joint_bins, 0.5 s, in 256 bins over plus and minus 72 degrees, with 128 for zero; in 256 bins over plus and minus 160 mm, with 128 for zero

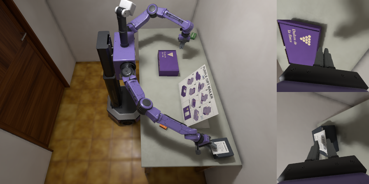R joints 99 74 64 48 -54 -27 -116, 618 -759 92, 79 -29 -54, -57 -4 -82, 26. L joints 124 25 58 77 -19 -98 -24, 563 128 163, -6 -11 -99, 100 -6 -6, 7. Torso joints 619. Base. Camera 122 -994 1193, 2 53 -85, 100 -5 -1

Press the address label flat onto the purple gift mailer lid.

128 128 128 128 128 128 128 0 128 128 128 128 128 128 128 23 128 128 128 128
